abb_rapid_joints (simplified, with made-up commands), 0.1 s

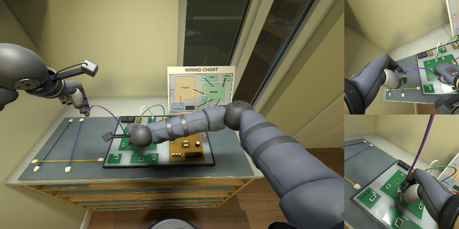R joints 76 7 -100 100 30 -67 106, 490 150 105, 3 32 -95, 99 13 8, 2, tips 15 34 124, 16 57 125, 7 44 72, -10 40 64, -21 39 57. L joints 84 57 -59 128 65 -106 74, 472 239 328, -1 0 -100, -97 -25 1, 2, tips 16 -35 125, 16 -58 127, 6 -45 63, -10 -43 56, -22 -41 51. Torso joints 792. Base. Camera 131 -9 625, 70 -8 -71, -11 -99 0
T_ROB_R: MoveAbsJ [76.3,7.1,-100.0,99.6,29.9,-67.3,105.9], v10, fine, tool0;
T_ROB_R: g_MoveTo 1.8;
T_ROB_R: Set_thumb [15.2,33.5,123.9];
T_ROB_R: Set_index [16.0,56.7,124.8];
T_ROB_R: Set_middle [6.6,44.0,71.7];
T_ROB_R: Set_ring [-9.7,40.2,63.6];
T_ROB_R: Set_little [-20.9,38.8,57.2];
T_ROB_L: MoveAbsJ [84.2,57.3,-59.4,127.7,65.5,-105.9,73.9], v10, fine, tool0;
T_ROB_L: g_MoveTo 1.6;
T_ROB_L: Set_thumb [15.8,-34.5,124.6];
T_ROB_L: Set_index [16.4,-57.7,126.6];
T_ROB_L: Set_middle [6.1,-44.7,62.8];
T_ROB_L: Set_ring [-10.0,-43.4,55.8];
T_ROB_L: Set_little [-21.7,-41.4,51.2];
Set_torso [791.8];
Set_base [0.0,0.0,0.0];

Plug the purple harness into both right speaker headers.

T_ROB_R: g_MoveTo 0.0;
T_ROB_R: Set_thumb [16.0,43.5,120.8];
T_ROB_R: Set_index [18.0,47.2,121.5];
T_ROB_R: Set_middle [6.6,44.0,68.7];
T_ROB_R: Set_ring [-9.7,40.2,60.6];
T_ROB_R: Set_little [-20.3,39.8,55.0];
T_ROB_L: g_MoveTo 0.0;
T_ROB_L: Set_thumb [16.5,-44.4,121.6];
T_ROB_L: Set_index [17.0,-46.3,122.5];
T_ROB_L: Set_middle [6.1,-44.2,63.2];
T_ROB_L: Set_ring [-10.4,-43.0,55.6];
T_ROB_L: Set_little [-21.0,-40.6,51.9];
